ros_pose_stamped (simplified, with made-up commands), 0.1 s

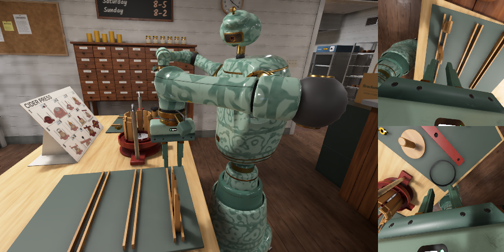R 420 -308 230, 0 1 -100, -59 -81 -1, 34. L 400 387 165, 0 0 -100, 100 5 0, 26. Base. Camera 417 831 442, -13 -93 -36, -99 13 2
right_pose: {position: {x: 0.4199, y: -0.3085, z: 0.2302}, orientation: {x: -0.950, y: 0.312, z: 0.000, w: 0.006}}
right_gripper: {position: 0.0339}
left_pose: {position: {x: 0.4001, y: 0.3873, z: 0.1652}, orientation: {x: 0.690, y: 0.724, z: 0.001, w: 0.001}}
left_gripper: {position: 0.0258}
base: {forward: 0.0000, left: 0.0000, turn_left: 0.000}

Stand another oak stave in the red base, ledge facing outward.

right_pose: {position: {x: 0.4202, y: -0.3085, z: 0.2300}, orientation: {x: -0.950, y: 0.312, z: 0.000, w: 0.006}}
left_pose: {position: {x: 0.4006, y: 0.3874, z: 0.1618}, orientation: {x: 0.690, y: 0.724, z: 0.001, w: 0.000}}
base: {forward: -0.0001, left: 0.0000, turn_left: 0.001}
